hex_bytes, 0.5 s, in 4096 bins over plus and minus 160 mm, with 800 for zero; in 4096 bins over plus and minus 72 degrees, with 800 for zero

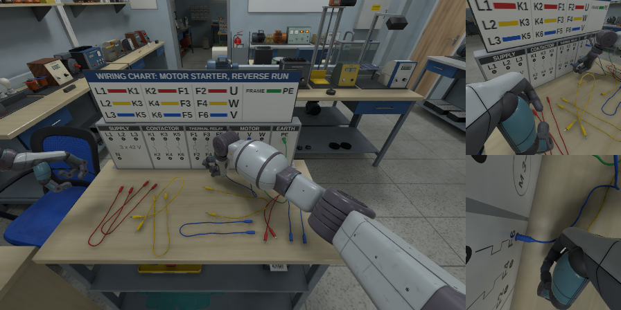R -128 641 715, -77 52 36, 52 85 -9, 0, tips 23 48 132, 29 62 133, 9 56 79. L -543 499 480, 47 87 -16, -34 1 -94, 13, tips 24 -35 133, 26 -82 136, 8 -54 93. Base. Head 0 38. Camera 1519, 0 62 79, 100 0 0

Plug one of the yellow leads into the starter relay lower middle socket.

8988138468068077F9FFF7FE80D80280D7ED7FD800800800800800800800800800E46800800800800800800800800800800801801800800
